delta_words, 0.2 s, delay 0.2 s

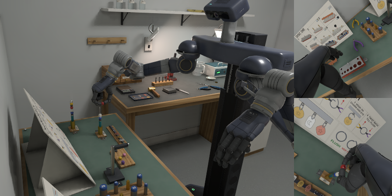R -189 447 1033, 0 100 0, -84 0 -54, 3, tips 18 34 106, 19 58 108, 6 45 64, -10 42 57, -22 41 52. L 268 385 584, 0 100 0, 88 0 48, 96, tips 15 12 123, 21 -106 124, 4 -106 125, -13 -107 122, -28 -104 102. Base. Camera 617, 2 36 93, 100 -5 0

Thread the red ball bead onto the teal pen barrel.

R left 18 up 1 away 24 tipaway 0 close 3t501504498i501496499m500500500r500500500l500500500 L right 0 tipaway 0 B500500500
